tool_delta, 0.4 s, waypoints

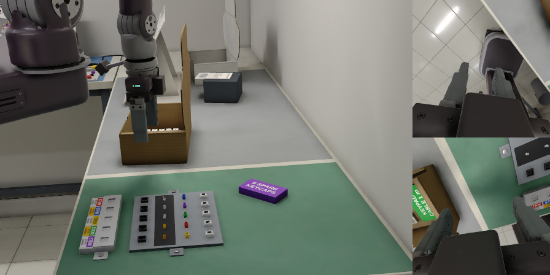R -145 389 1106, 0 100 0, -12 1 -99, 93. L -387 340 1401, 0 100 0, 67 0 -74, 39. Base. Camera 513, -1 35 94, 100 4 0

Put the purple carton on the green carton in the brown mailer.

R568563510500500523499 L500500500500500500500 B500500500
